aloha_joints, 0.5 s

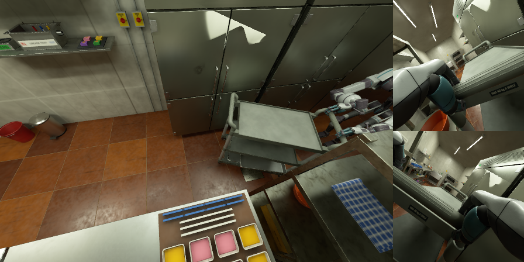R joints 102 4 -51 79 -8 -86 58, 996 62 973, 50 -15 -85, 82 -23 52, 28, tips 21 29 153, 30 79 154, 6 75 154. L joints 99 14 1 57 34 -58 -25, 1121 322 977, 49 -14 -86, -83 23 -51, 32, tips 22 -25 153, 30 -79 154, 6 -77 155. Torso joints 286. Base. Camera 2550 656 1941, -15 -55 -82, -98 22 3
[1.730, 0.244, 0.014, 0.988, 0.593, -1.009, -0.443, 0.27, 0.022, -0.025, 0.153, 0.030, -0.079, 0.154, 0.006, -0.077, 0.155, 1.774, 0.077, -0.890, 1.383, -0.140, -1.505, 1.009, 0.23, 0.021, 0.029, 0.153, 0.030, 0.079, 0.154, 0.006, 0.075, 0.154, 0.286, 0.000, 0.000, 0.000]

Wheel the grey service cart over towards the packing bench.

[1.730, 0.244, 0.014, 0.989, 0.593, -1.010, -0.442, 0.24, 0.022, -0.025, 0.153, 0.030, -0.070, 0.155, 0.006, -0.078, 0.155, 1.774, 0.077, -0.890, 1.383, -0.139, -1.505, 1.008, 0.17, 0.021, 0.029, 0.153, 0.031, 0.075, 0.155, 0.006, 0.066, 0.154, 0.286, 0.000, 0.000, 0.000]
